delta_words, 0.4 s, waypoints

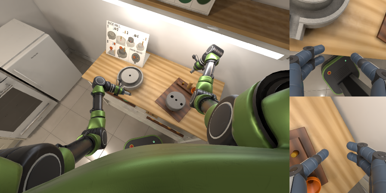R 412 778 591, 18 90 39, 78 -37 50, 34, tips 0 -26 146, 12 25 146, -12 25 146. L -143 833 399, 40 89 21, 87 -29 -40, 50, tips 0 34 146, 12 -33 146, -12 -33 146. Base. Camera 947, 0 91 41, 100 0 0

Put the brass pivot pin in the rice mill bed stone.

R left 83 down 36 near 51 tipnear 22 cw 14 tipleft 14 open 1t500500500i500500500m500500500 L near 1 open 1t500500500i500500500m500500500
